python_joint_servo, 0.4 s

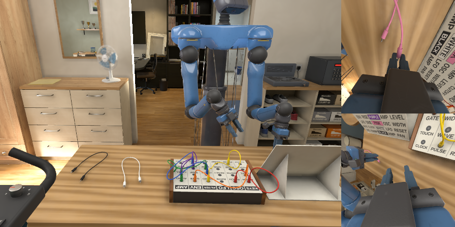R joints -17 10 120 29 -102 8, 480 19 980, 23 57 -79, 44 -79 -44, 34. L joints 7 4 115 6 -111 81, 466 244 874, 14 -8 -99, 99 -6 15, 11. Torso joints 667. Base. Camera 1521 -324 1469, -94 0 -35, -1 100 1
right.servo_j([-0.299, 0.170, 2.102, 0.508, -1.783, 0.144])
right.gripper.move(0.034)
left.servo_j([0.129, 0.067, 2.012, 0.102, -1.943, 1.420])
left.gripper.move(0.011)
torso.move(0.667)
base.move(0.000, 0.000, 0.000)

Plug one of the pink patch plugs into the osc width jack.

right.servo_j([-0.299, 0.169, 2.103, 0.508, -1.783, 0.144])
left.servo_j([0.216, 0.111, 2.031, 0.339, -1.950, 0.804])
left.gripper.move(0.000)
